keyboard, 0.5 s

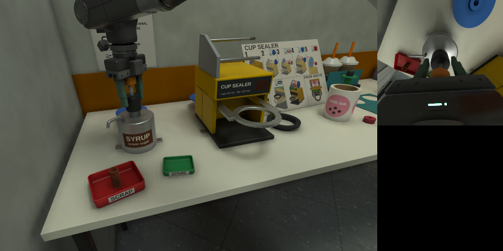R -170 212 562, 1 100 0, 48 0 88, 56. Camera 372, -1 48 88, 100 2 0

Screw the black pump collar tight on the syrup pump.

> q44 x40
